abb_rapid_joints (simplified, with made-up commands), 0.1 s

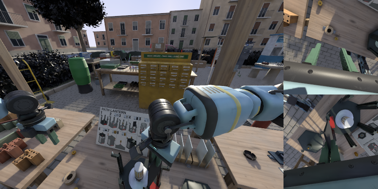R joints 123 22 -98 120 -78 81 -44, 341 -44 1063, 2 0 -100, 65 76 1, 3. L joints 132 76 -114 109 96 -89 -150, 413 428 1050, 1 0 -100, -4 -100 0, 50. Torso joints 483. Base. Camera 149 3 1433, 88 3 -47, 4 -100 0
T_ROB_R: MoveAbsJ [123.0,21.9,-98.4,119.8,-77.7,81.0,-43.7], v10, fine, tool0;
T_ROB_R: g_MoveTo 3.2;
T_ROB_L: MoveAbsJ [131.6,75.6,-114.1,109.2,96.2,-88.6,-150.0], v10, fine, tool0;
T_ROB_L: g_MoveTo 50.4;
Set_torso [482.6];
Set_base [0.0,0.0,0.0];

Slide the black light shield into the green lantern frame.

T_ROB_R: MoveAbsJ [122.2,21.5,-100.3,120.1,-79.5,79.3,-43.3], v80, fine, tool0;
T_ROB_R: g_MoveTo 0.2;
Set_base [0.1,0.0,0.0];
